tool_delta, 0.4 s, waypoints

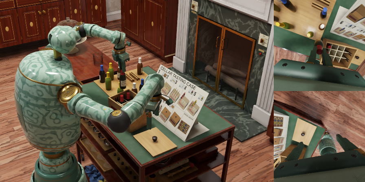R 78 1032 1452, -1 100 0, -34 0 -94, 110. L -85 1025 1964, 10 99 7, 64 -1 -77, 18. Base. Camera 2072, 0 51 86, 100 0 0

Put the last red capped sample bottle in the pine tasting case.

R500500500 L416553450500500501482 B500500500
